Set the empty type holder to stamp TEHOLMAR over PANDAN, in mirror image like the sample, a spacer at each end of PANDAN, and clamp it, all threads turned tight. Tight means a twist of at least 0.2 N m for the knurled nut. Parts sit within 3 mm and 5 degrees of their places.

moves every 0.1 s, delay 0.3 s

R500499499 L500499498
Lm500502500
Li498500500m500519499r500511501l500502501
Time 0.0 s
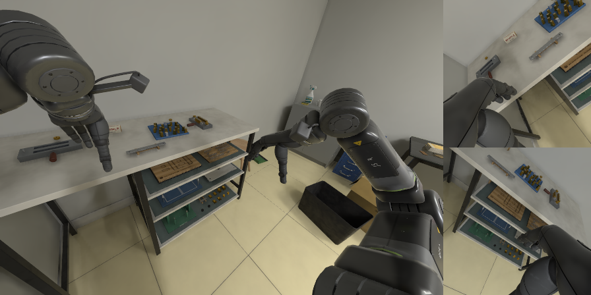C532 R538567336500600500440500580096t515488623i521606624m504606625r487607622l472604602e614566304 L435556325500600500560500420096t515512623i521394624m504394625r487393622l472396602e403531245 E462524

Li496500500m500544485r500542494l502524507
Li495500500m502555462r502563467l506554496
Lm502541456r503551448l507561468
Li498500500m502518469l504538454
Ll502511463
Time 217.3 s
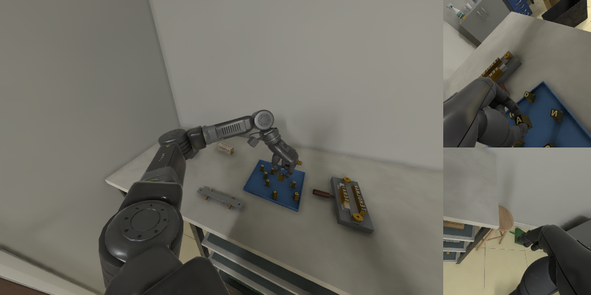C535 R613568189500600500583500556096t515488623i521606624m504606625r487607622l472604602e579570118 L546606353501600500416501554001t515465624i516441625m507456565r490459557l479460552e452569355 E556532

L445500533499476498500i503515495m500500499r500499499l500499499
L445499533500476499500
L446499532500476499500e457477472
L446499532500476499500
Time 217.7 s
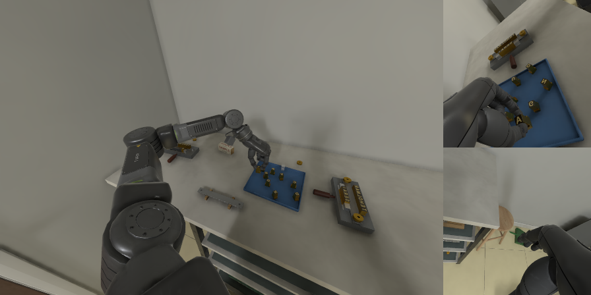C535 R613568189500600500583500556096t515488623i521606624m504606625r487607622l472604602e579570118 L525606366504600499403504525002t515465624i516441626m507455563r490458557l478459551e429561347 E556532

L446499533500476498500
L445500533500476498500
L445500533500475499500
L447500532501475499500
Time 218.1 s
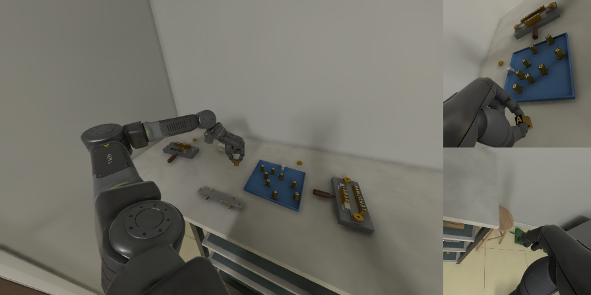C535 R613568189500600500583500556096t515488623i521606624m504606625r487607622l472604602e579570118 L504605379506600501400506492002t515465624i517441626m507455563r490458556l478458551e414552336 E556532

L447499533501475499500
L447499532501476499500
L446499533501476499500
L447500532501476499500
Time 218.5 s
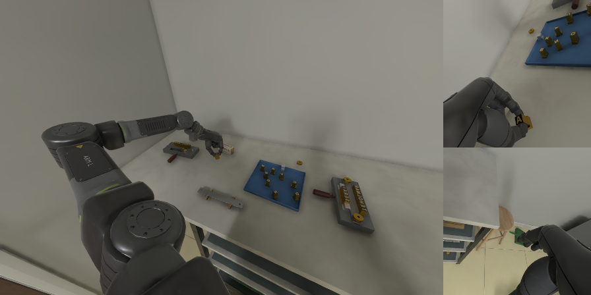C535 R613567189500600500583500556096t515488623i521606624m504606625r487607622l472604602e579570118 L482606392508600503409509459002t515465624i517441626m507455563r490458556l478458551e405546326 E556532

L447500532502476499500
L447499532502476499500t503486496
L448499532502476499500
L450501530501477500500
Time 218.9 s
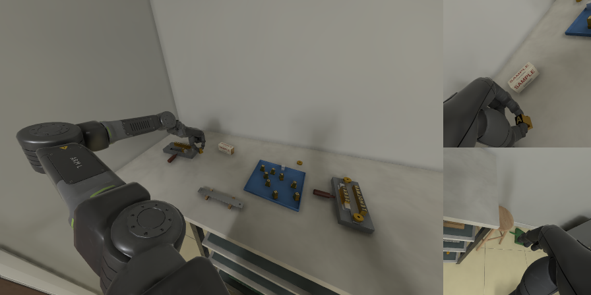C535 R613567189500600500583500556096t515488623i521606624m504606625r487607622l472604602e580570118 L461606405508599507428511432002t515465624i517441626m507455563r490458556l478458551e402543321 E556532

L456504526501480500500
L466505520502484500500
L479504513502489500500
L491502507
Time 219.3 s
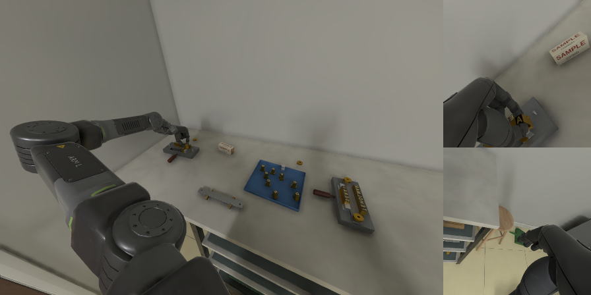C535 R613567189500600500583500556096t515488623i521606624m504606625r487607622l472604602e580570118 L441606417507599511452513413002t516465624i517441626m507455563r490458556l478458551e402542321 E556532

L498500503500498501500
L501499500
hold
hold
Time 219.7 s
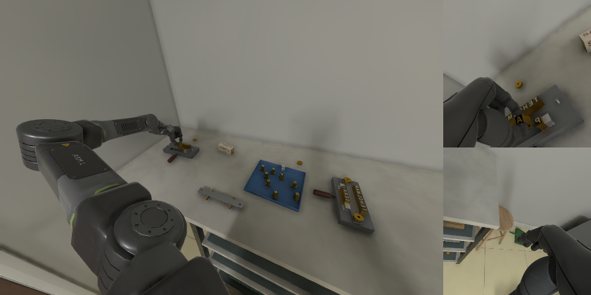C535 R613567189500600500583500556096t515488623i521606624m504606625r487607622l472604602e580570118 L435608421506599513461514409002t516465624i517441626m507455563r490458556l478458551e403542322 E556532

hold
hold
L502499500
L503499499
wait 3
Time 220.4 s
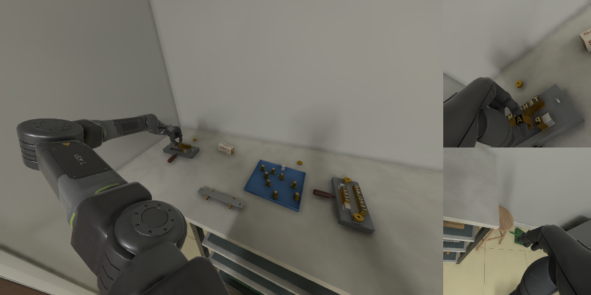C535 R613567189500600500583500556096t515488623i521606624m504606625r487607622l472604602e580570118 L435608421505599513461514409002t516465624i517441626m507455563r490458556l478458551e403541322 E556532

L502500500500499499500
L501502500501497499500
L501504499502495498500
L501505498502495498500t503486495
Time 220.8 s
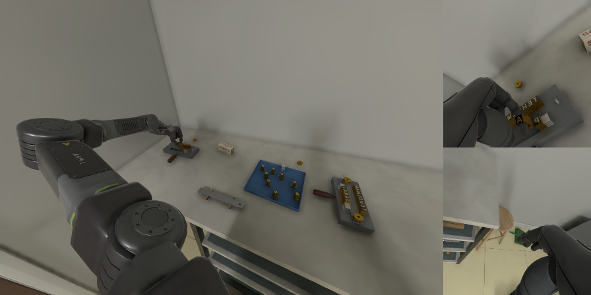C535 R613567189500600500583500556096t515488623i521606624m504606625r487607622l472604602e580570118 L435608421506599513461514409002t516465624i517441626m507455563r490458556l478458551e403541322 E556532

L501505499502497499500
L502505500501498500500
L502505500
L502505499
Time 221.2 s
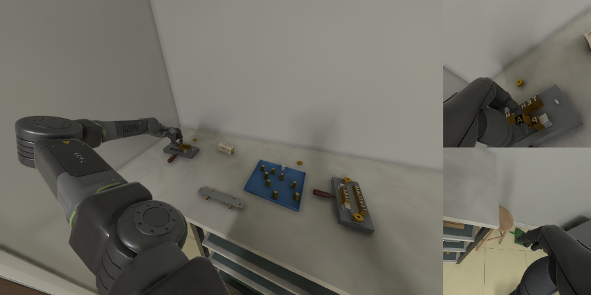C535 R613567189500600500583500556096t515488623i521606624m504606625r487607622l472604602e580570118 L435610421507598516467517407002t516465624i517441626m507455563r490458556l478458551e403540321 E556532

L501505499
L501505500
L502504500
L501502499
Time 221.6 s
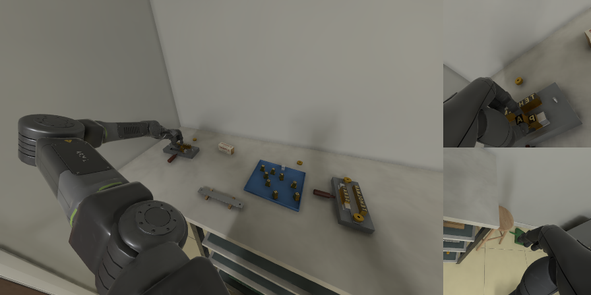C535 R613567189500600500583500556096t515488623i521606624m504606625r487607622l472604602e580570118 L435613421507598516468517407002t516465624i517441626m507455563r490458556l478458551e404540322 E556532

L501501497
L501501498497500501500
L502502500495500503500
L504504503492500504500
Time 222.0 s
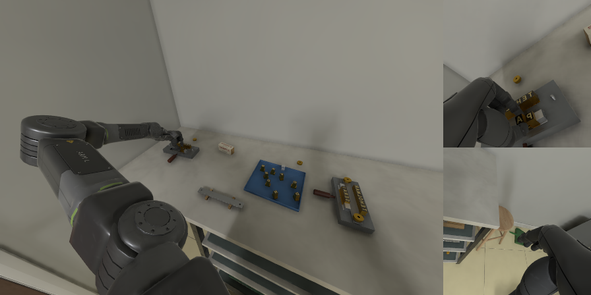C535 R613567189500600500583500556096t515488623i521606624m504606625r487607622l472604602e580570118 L435614420507598516468518407002t516465624i517441626m507455563r490458556l478458551e404540322 E556532

L504505503492500504500
L504505502493500503500
L503503501495500502500
hold
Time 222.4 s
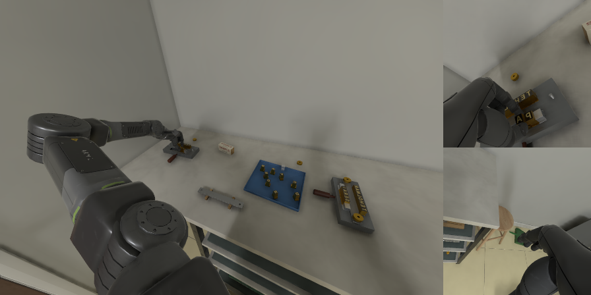C535 R613568189500600500583500556096t515488623i521606624m504606625r487607622l472604602e580570118 L436616421503600508467508406001t516464624i517441626m507455563r490458556l478458551e406540326 E556532

hold
hold
L502500500t502493498i500508497
Lt500501500i500501500
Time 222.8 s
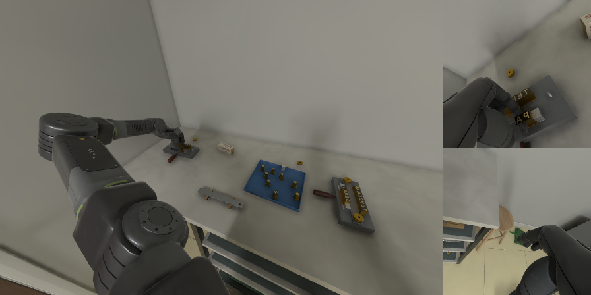C535 R613567189500600500583500556096t515488623i521606624m504606625r487607622l472604602e580570118 L436617421501600503467504406001t515464624i517441626m507455563r490458556l478458551e408541327 E556532

Li500499500
Lt501501500i501498500
L502500500t500501500i500498500
Lt501502500i500497500
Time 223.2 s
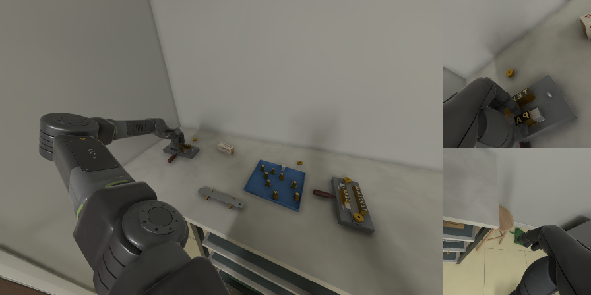C535 R613567189500600500583500556096t515488623i521606624m504606625r487607622l472604602e580570118 L436617421501600503467504406004t515466624i517440626m507455563r490458556l478458551e408541327 E556532

Lt501504500i500497500
Lt500503500
Li499499500m500501505r500500503l500502504
Lm500502507r500501504l500501503
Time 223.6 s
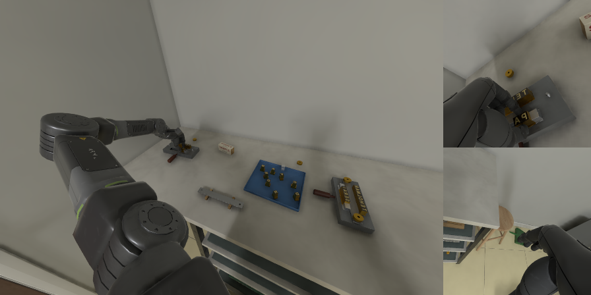C535 R613567189500600500583500556096t515488623i521606624m504606625r487607622l472604602e580570118 L436617421501600503467504406008t516469624i517437626m507455563r490458556l478458551e408541328 E556532

Lm499502507r500500505l501502506
L501498500i499500499r500500504l501500503
L501495500m500500502r500500503l500500503
L501490500m500500502r500500502l500500502
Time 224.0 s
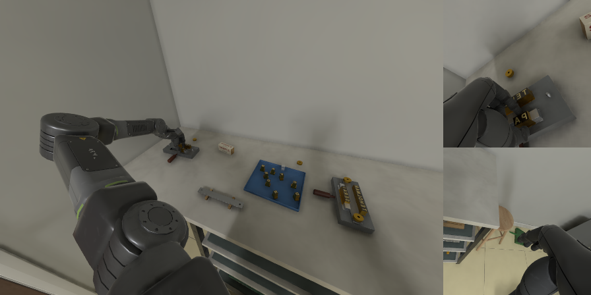C535 R613567189500600500583500556096t515488623i521606624m504606625r487607622l472604602e580570118 L436617421501600503467504406009t515470624i516435626m507457569r490458560l478460554e408541328 E556532

L501486499m500500502r500500502
L501483499m500500502
L501485500m500499502r500501501l500500501
L501488500r500501501
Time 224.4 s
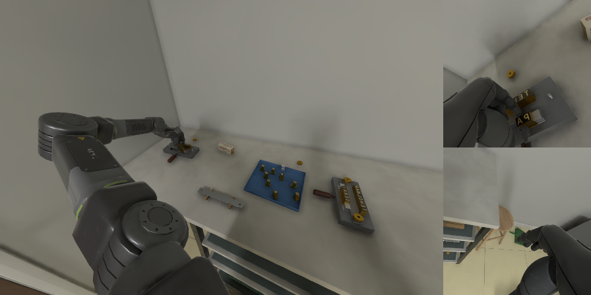C535 R613567189500600500583500556096t515488623i521606624m504606625r487607622l472604602e580570118 L436614421501600503467504406009t515470624i515436625m506458572r490458564l478460558e407540327 E556532

L501493500
Lm500499501r500501501
Ll501501501
hold
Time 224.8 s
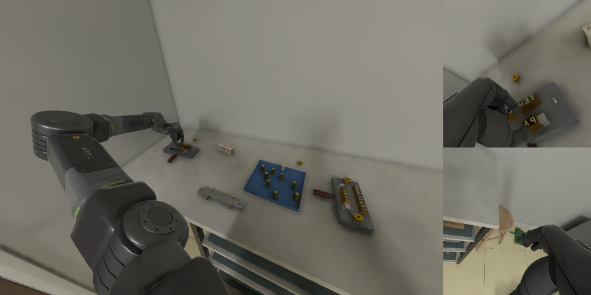C535 R613567189500600500583500556096t515488623i521606624m504606625r487607622l472604602e580570118 L436610421501600503467504406009t515470624i515435625m506457574r490459565l478460559e407539326 E556532

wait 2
Le496510499
Le493517498
Le492520497
L501499500e493518497
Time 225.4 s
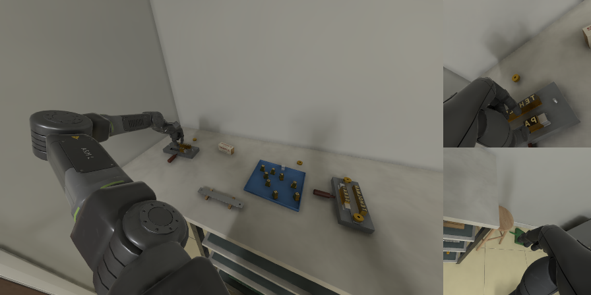C535 R613567189500600500583500556096t515488623i521606624m504606625r487607622l472604602e580570118 L436609421501600503467504406010t515470624i515435625m507456574r490460566l479461560e406540325 E556532

Le494519497
Le495520498
Le496521499
Le497519500
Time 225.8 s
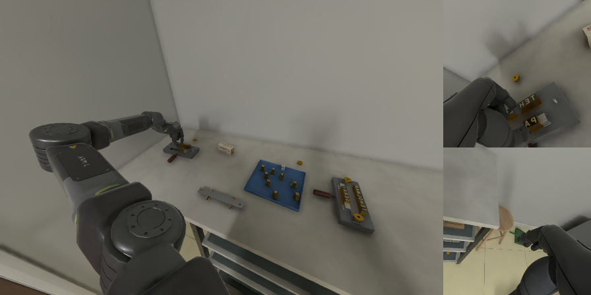C535 R613567189500600500583500556096t515488623i521606624m504606625r487607622l472604602e580570118 L436609421502600503467504406010t515470624i515435625m507456574r490460566l479461560e404548324 E556532

Le497519498
Le498520499
Le499521499
Le500521500
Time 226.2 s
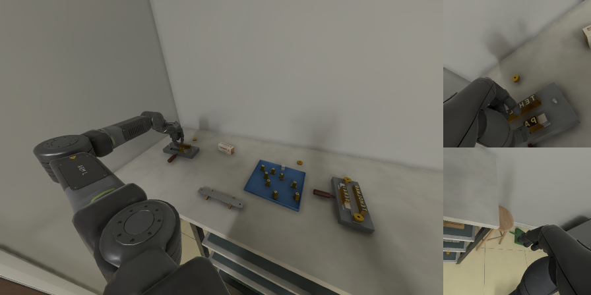C535 R613567189500600500583500556096t515488623i521606624m504606625r487607622l472604602e580570118 L436610421501600503467504406010t515470624i515435625m507456574r490460566l479461560e402555324 E556532

Le500520499
hold
hold
hold
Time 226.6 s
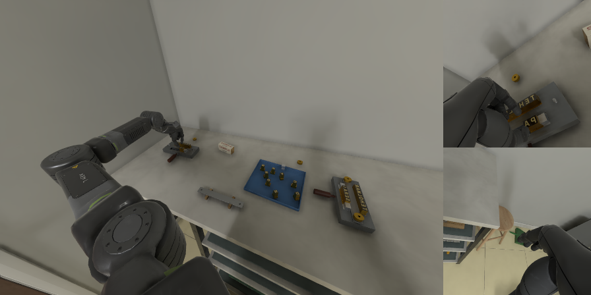C535 R613567189500600500583500556096t515488623i521606624m504606625r487607622l472604602e580570118 L436609421502600503467504406010t515470624i515435625m507456574r490460566l479461560e402563323 E555532

L502499500
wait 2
L505499497500503500500
L510498493500507500500
L521498485499514500500
